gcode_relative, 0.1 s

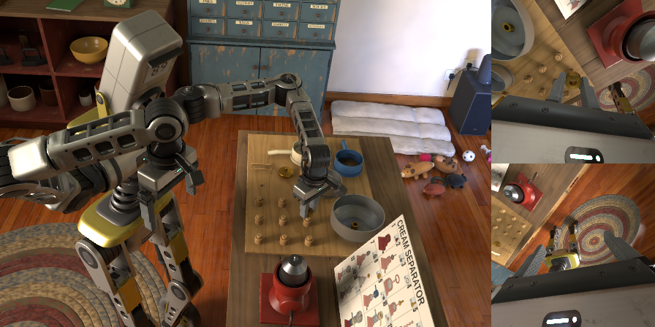R 354 -192 1330, 0 0 -100, 0 -100 0, 110. L 455 262 995, 0 0 -100, -25 -97 0, 28. Base. Camera 840 -676 2036, -41 63 -66, 82 57 4

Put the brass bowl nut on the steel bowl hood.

T2 G91 G1 X6.0 Y-22.8 Z6.1 A0.0 B0.0 C0.0 S22.7
